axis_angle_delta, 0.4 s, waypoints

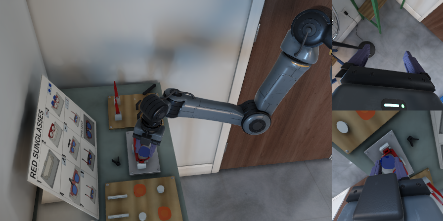R 403 -562 887, 10 -10 -99, 36 -92 13, 39. L 476 46 945, -10 -51 -85, -97 25 -3, 94. Base. Camera 951 -109 1811, -58 -40 -71, -60 80 4

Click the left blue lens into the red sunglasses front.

right position: -0.2 -1.0 -0.4; rotation: 0.10 0.38 0.92 23.3; gripper: 3.5
left position: 0.0 0.0 0.0
base: 0.0 0.0 0.0
